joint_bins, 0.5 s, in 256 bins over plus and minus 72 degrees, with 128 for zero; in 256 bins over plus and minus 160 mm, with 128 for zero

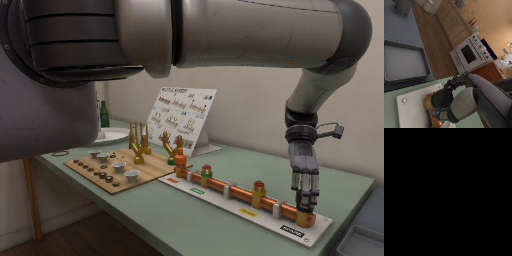R joints 93 32 60 70 107 101 5, 478 -220 64, 0 1 -100, -88 -47 -1, 46, tips 12 10 104, 20 68 105, 5 69 105, -9 34 55. Torso joints 761. Base. Camera -42 -409 318, 69 70 -20, 71 -71 -1

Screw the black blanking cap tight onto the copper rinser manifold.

143 139 113 177 78 108 76 145 128 128 128 128 128 128 128 128 128 128 128 128 128 128 128 128
